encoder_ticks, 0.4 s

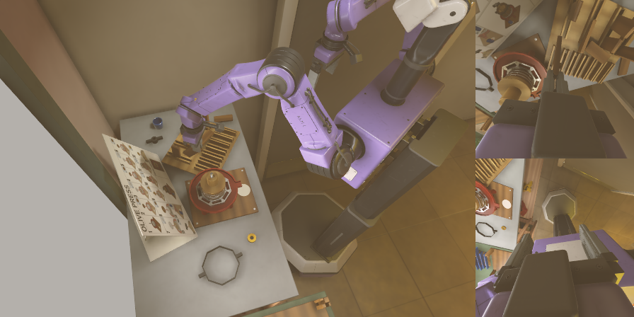R joints 156 14 78 107 4 -100 111, 258 41 432, 0 0 -100, 0 -100 0, 94. L joints 148 8 -21 104 20 -50 15, 471 405 189, 1 0 -100, 47 -88 1, 8. Torso joints 799. Base. Camera -36 732 1085, 35 -38 -86, -71 -70 2
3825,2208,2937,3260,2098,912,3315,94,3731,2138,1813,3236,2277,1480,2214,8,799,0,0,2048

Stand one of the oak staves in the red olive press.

3826,2209,2938,3261,2098,912,3316,94,3792,2098,1746,3348,2333,1513,2333,0,799,0,0,2048
